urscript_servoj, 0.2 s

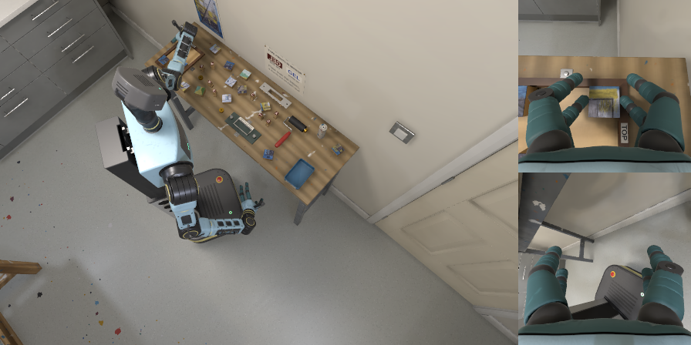R joints -20 12 5 72 85 -62 27, 301 -174 692, 33 77 -54, 36 -63 -69, 112, tips 19 -66 131, 19 66 131, -19 66 131, -19 -66 131. L joints 8 29 52 64 -24 -74 155, 221 770 864, -29 56 -78, 89 46 0, 58, tips 19 37 131, 19 -37 131, -19 -32 132, -19 31 131. Torso joints 785. Base. Camera 269 -622 2324, 6 32 -95, 94 -34 -5
servoj([-0.3524, 0.2150, 0.0831, 1.2535, 1.4903, -1.0790, 0.4724]) # right
rq_move(0) # right
set_thumb([0.019, -0.066, 0.131]) # right
set_index([0.019, 0.066, 0.131]) # right
set_middle([-0.019, 0.066, 0.131]) # right
set_ring([-0.019, -0.066, 0.131]) # right
servoj([0.1461, 0.5055, 0.9159, 1.1226, -0.4259, -1.2935, 2.6992]) # left
rq_move(121) # left
set_thumb([0.019, 0.037, 0.131]) # left
set_index([0.019, -0.037, 0.131]) # left
set_middle([-0.019, -0.032, 0.132]) # left
set_ring([-0.019, 0.031, 0.131]) # left
set_torso([0.785])
set_base([0.000, 0.000, 0.0000])

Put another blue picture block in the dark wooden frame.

servoj([0.1461, 0.5052, 0.9184, 1.1494, -0.4240, -1.3170, 2.6863]) # left
rq_move(68) # left
set_thumb([0.019, 0.053, 0.131]) # left
set_index([0.019, -0.054, 0.131]) # left
set_middle([-0.019, -0.053, 0.131]) # left
set_ring([-0.019, 0.053, 0.131]) # left
